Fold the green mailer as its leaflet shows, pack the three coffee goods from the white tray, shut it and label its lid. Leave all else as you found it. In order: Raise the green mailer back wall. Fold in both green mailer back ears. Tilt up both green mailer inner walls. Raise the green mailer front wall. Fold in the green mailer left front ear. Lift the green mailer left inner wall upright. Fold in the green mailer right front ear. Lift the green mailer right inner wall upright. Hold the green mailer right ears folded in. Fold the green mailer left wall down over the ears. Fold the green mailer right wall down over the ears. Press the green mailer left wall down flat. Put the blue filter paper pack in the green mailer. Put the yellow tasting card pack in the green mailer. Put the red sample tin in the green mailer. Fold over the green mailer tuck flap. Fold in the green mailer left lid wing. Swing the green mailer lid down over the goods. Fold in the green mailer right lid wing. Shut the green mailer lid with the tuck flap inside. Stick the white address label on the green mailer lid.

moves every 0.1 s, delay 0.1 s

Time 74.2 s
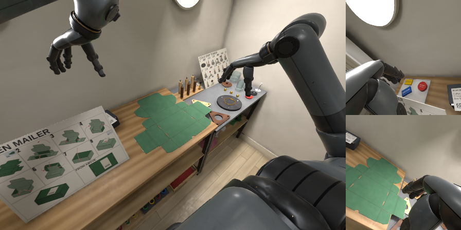C544 R560568364500600500445500584096t517487622i529606624m506607625r482607621e611578285 L427548354485599501598515492096t517513622i529394623m506393625r482393621e424514269 E467544

R494524503498496501500e493518500
R489535504497494501500e489523501
R484544504496491501500e486527501
R475550503496489501500e481531502
R465554500496486502500e476535502
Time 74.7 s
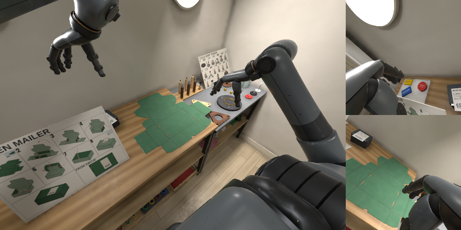C544 R552589366499600494434504575096t517487622i529606623m506607625r482607621e604591286 L427548354485599501598515491096t517513622i529394623m506393625r482393621e424514269 E467544

R453555496497483503500e471537503
R442553491498481503500e467537503
R433548486500479504500e463536503
R425541480501477505500e459533503
R421532475503476506500e458529503
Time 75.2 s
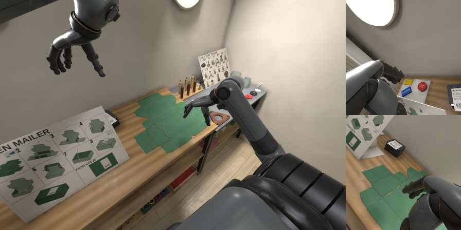C544 R519616359496599490411501545096t517487622i529606623m506607625r482607621e586610288 L427548354485599501598515492096t517513622i529394623m506393625r482393621e424514269 E467544

R422523471504476506500e458524503
R426514469505477506500e460520502
R433507469506479506500e463515501
R444502470506483506500e469511500
R456499475505486505500e475508499
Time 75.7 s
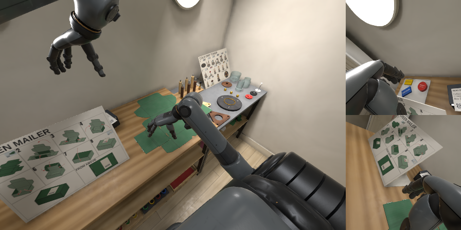C544 R481623343489599497401490506096t517487622i529606623m506607625r482607621e565620289 L427548354485599501598515492096t517513622i529394623m506393625r482393621e424514269 E467544

R470498481504490504500e482505499
R483498489502495502500e490503499
R494499496500498501500
hold
R501500500
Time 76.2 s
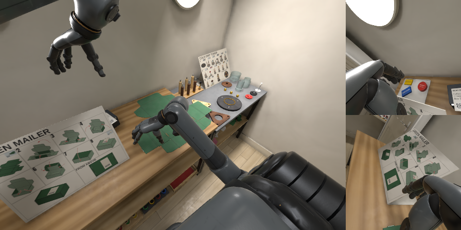C544 R472622338486599499401486495096t517487622i529606623m506607625r482607621e560621289 L427548354485599501598515492096t517513622i529394623m506393625r482393621e424514269 E467544

hold
hold
B500500504
B501500511
B501500520
L498500499 B501500528
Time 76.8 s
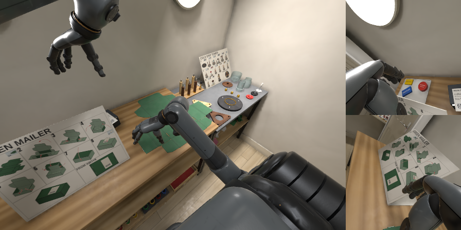C544 R472622338486599499401486495096t517487622i529606623m506607625r482607621e559621290 L427548354485599501598515492096t517513622i529394623m506393625r482393621e423514269 E467544

R498500499 B502500535
B502500542
L499500500 B502500549
B503500555
B504500560
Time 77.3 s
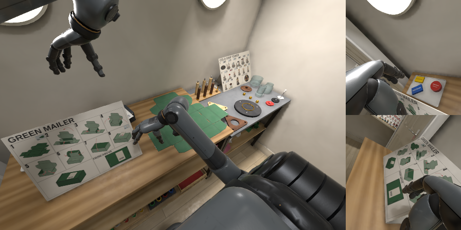C544 R472622338486599499401486495096t517487622i529606623m506607625r482607621e560621289 L426548354485599501598515492096t517513622i529394623m506393625r482393621e424514269 E467544

L499500499 B504500565
R499500500 B503500570
R499499499 L499500499500499500500 B504500575
B504500578
B504500581
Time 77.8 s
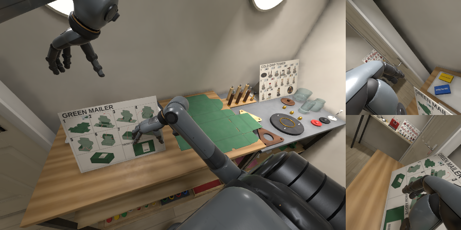C544 R472622338486599499401486495096t517487622i529606623m506607625r482607621e558621291 L426548354485599501599515492096t517513622i529394623m506393625r482393621e422514267 E467544

B504500583
L500499499 B505500585
B505500585
R499500500 B504500585
B504500584
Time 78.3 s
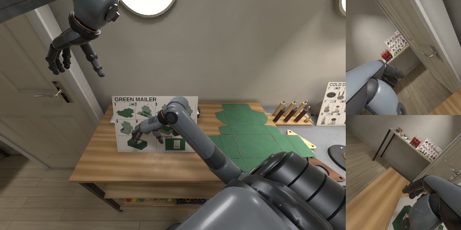C544 R472622338486599499401486495096t517487622i529606623m506607625r482607621e558621291 L426548354485599501599515492096t517513622i529394623m506393625r482393621e422514267 E467544

B505500582
B505500579
B504500576
B504500573
B504500568
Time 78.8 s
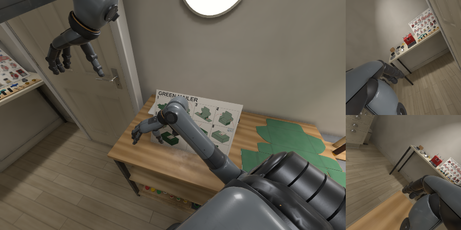C544 R472622338486599499401486495096t517487622i529606623m506607625r482607621e558621291 L426548354485599501599515492096t517513622i529394623m506393625r482393621e423514267 E467544

R501500499 B503500562
B503500556
B503500550
R501499500 B503500543
L501500501 B502500536
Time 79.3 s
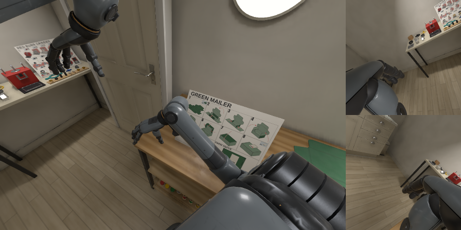C544 R472622338486599499401486495096t517487622i529606623m506607625r482607621e559621290 L426548354485599501599515492096t517513622i529394623m506393625r482393621e423514268 E467544

B501500529
R501500500 B501500521
L502499499500501500500 B501500513
R502500501 L502500500
L501500501 B497500501
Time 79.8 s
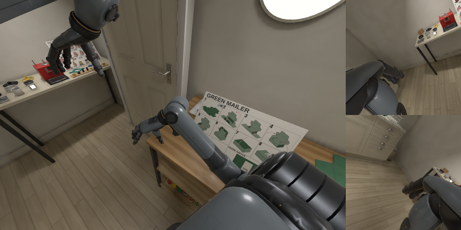C544 R472622338486599499401486495096t517487622i529606623m506607625r482607621e560621289 L426548354485599501599515492096t517513622i529394623m506393625r482393621e424514269 E467544

R501500500 B491500498
B483500497
B475500495
B468500494
B462501492
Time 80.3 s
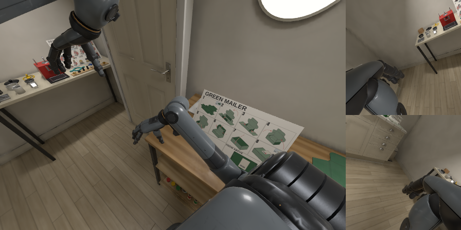C544 R472622338486599499401486495096t517487622i529606623m506607625r482607621e562621287 L427548354485599501599515491096t517513622i529394623m506393625r482393621e426514268 E467544

B455501492
B449501493
B444501495
R500498498501500500500 B440501493
B436501493
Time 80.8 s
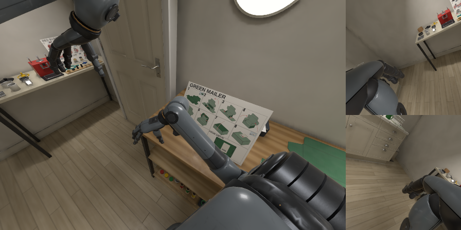C544 R472622338486599499401486495096t517487622i529606623m506607625r482607621e562621286 L427548354485599501599515491096t517513622i529394623m506393625r482393621e426514267 E467544

B433501492
B431501492
R501500499 B429501492
B428501492
B427501491
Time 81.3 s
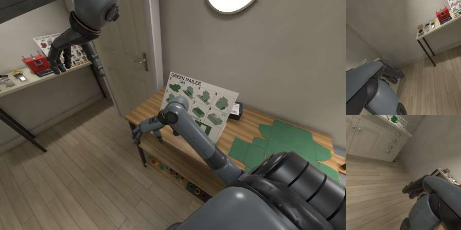C544 R472622338486599499401486495096t517487622i529606623m506607625r482607621e563621285 L427548354485599501599515491096t517513622i529394623m506393625r482393621e427514266 E467544

B428501491
B430501492
B432500492
B435500493
B439500492
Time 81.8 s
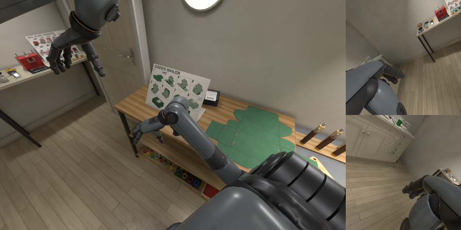C544 R472622338486599500401486495096t517487622i529606623m506607625r482607621e562621286 L426548354485599501598515491096t517513622i529394623m506393625r482393621e426514267 E467544

B444501491
B449500493
B454500495
B460500496
B467500495
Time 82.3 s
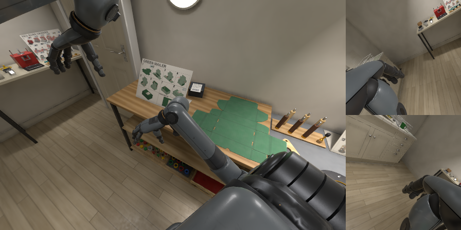C544 R472622338486599500401486495096t517487622i529606623m506607625r482607621e561621287 L426548354485599501598515492096t517513622i529394623m506393625r482393621e425514268 E467544

B474500496
B481500497
B489500498
B496500499
B501500495
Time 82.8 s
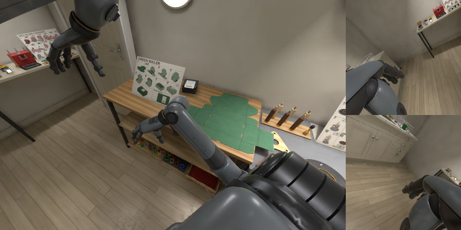C544 R472622338486599500401486495096t517487622i529606623m506607625r482607621e560621290 L426548354485599501598515492096t517513622i529394623m506393625r482393621e424514270 E467544

B505500486
B508500475
L502500501 B510500465
R502500501 L503500502 B512500456
B515499449
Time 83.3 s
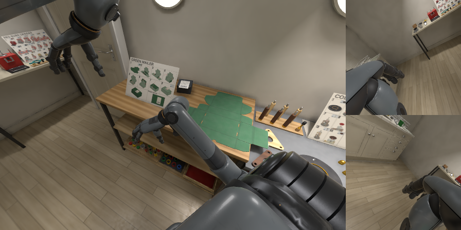C544 R472622338486599500401486495096t517487622i529606623m506607625r482607621e561621289 L427548354485599501599515492096t517513622i529394623m506393625r482393621e425514272 E467544

B517499442
B519499436
L501500500 B521499431
R501500500 B523498426
B523498421
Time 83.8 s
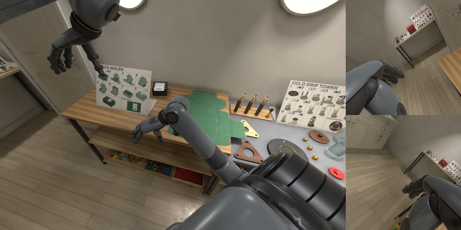C544 R473622338486599500401486495096t517487622i529606623m506607625r482607621e562621289 L427548354485599501599515492096t517513622i529394623m506393625r482393621e426514273 E467544

R501500501 L501500501 B524498419
B525498419
B525498418
L500500500 B524498418
B524498420
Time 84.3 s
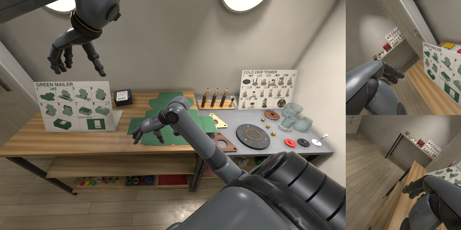C544 R473622338486599499401486495096t517487622i529606623m506607625r482607621e561621289 L427548354485599501599515491096t517513622i529394623m506393625r482393621e425514270 E467544

B523498424
B522498429
B520498434
B518498440
B516499447
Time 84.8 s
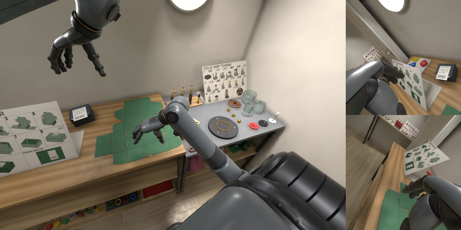C544 R473622338486599499401486495096t517487622i529606623m506607625r482607621e560621289 L427548354485599501599515491096t517513622i529394623m506393625r482393621e425514270 E467544

L500499498 B514499455
B512499463
R499500499 B509499471
L499500499 B506499480
R499499498 L499500498 B503499489
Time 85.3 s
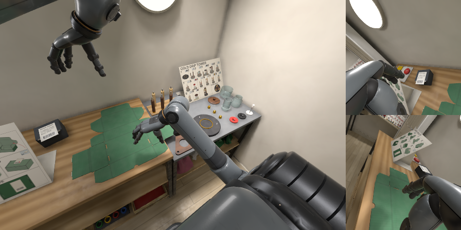C544 R472622338486599499401486495096t517487622i529606623m506607625r482607621e561621289 L427548354485599501599515491096t517513622i529394623m506393625r482393621e425514270 E467544

R499499498 L498499498
hold
hold
hold
hold
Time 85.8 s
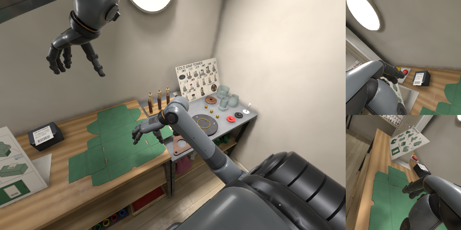C544 R472622338486599500401486495096t517487622i529606623m506607625r482607621e560621289 L426548354485599501599515492096t517513622i529394623m506393625r482393621e424514270 E467544

B500500500 E502500
E519503
E548507
E581512
E601515
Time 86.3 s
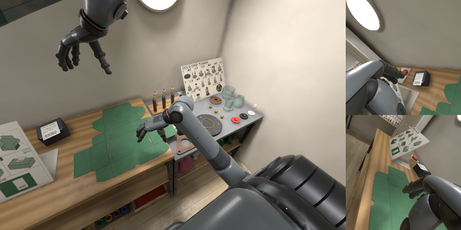C545 R484622340486599501401486506096t517487622i529606623m506607625r482607621e566621282 L441548362485599503597515481096t517513622i529394623m506393625r482393621e429514278 E474545

E603515
E583512
E551507
hold
hold
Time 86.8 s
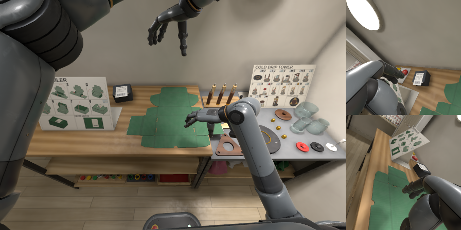C548 R533621338488599507413486548096t517487622i529606623m506607625r482607621e582620250 L503546376488599509579515441096t517513622i529394623m506393625r482393621e456513305 E499549

hold
hold
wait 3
L502502500499501499500
L506507500498502496500
L512513500497504492500
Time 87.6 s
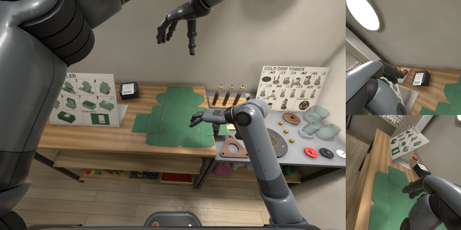C548 R534621337488599507414486550096t517487622i529606623m506607625r482607621e582620249 L506547376490599508578513439096t517513622i529394623m506393625r482393621e457513306 E500549

L518517499496507489500
L524521498495508485500
L531524496493509480500
L537524493491510475500
L541520490491510471500e486522509
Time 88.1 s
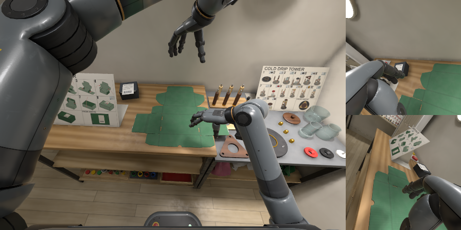C548 R534621337488599507414486550096t517487622i529606623m506607625r482607621e582620249 L517557375513599500570490430096t517513622i529394623m506393625r482393621e454519309 E500549

L545513487490508466500e484524508
L546503485488506461500e483530509
L544490487487504457500e481535508
L538476490486501453500e479538506
L527464493483498450500e477541504
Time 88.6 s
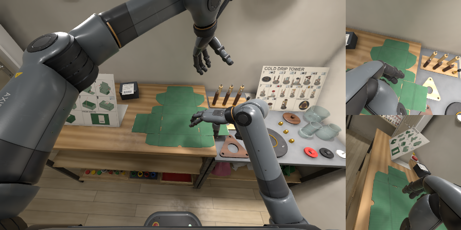C548 R534621337488599507414486549096t517487622i529606623m506607625r482607621e582620249 L546559367574562476531435430096t517513622i529394623m506393625r482393621e444538314 E500549

L513455498480495449500e475546500
L498449503478492448500e474548497
L486448504474491448500e477553493
L478448503469491448500e482555489
L471452503463492448500e488556485
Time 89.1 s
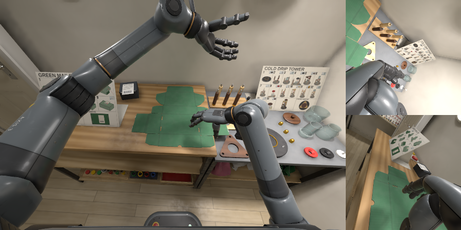C548 R534621337488599507414486550096t517487622i529606623m506607625r482607621e582620249 L549530367593467483463415463096t517513622i529394623m506393625r482393621e433563312 E500549

L463461507458493449500e492556481
L453475514453493451500e495555477
L444494522449494455500e497554473
L439514526447495458500e498552468
L439534526445497461500
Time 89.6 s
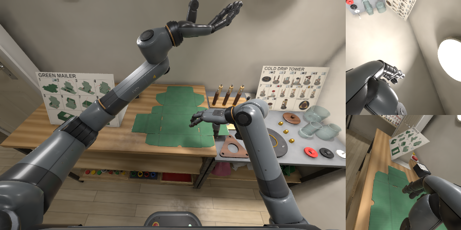C548 R534621337488599507414486550096t517487622i529606623m506607625r482607621e582620249 L526514375540418542409458504096t517513622i529394623m506393625r482393621e429585303 E500549

L445553520444499464500e501546462
L454566510444501467500e504544459
L464574497445503471500e505539457
L474576482447505475500e504533456
L483574469449507478500e504528456
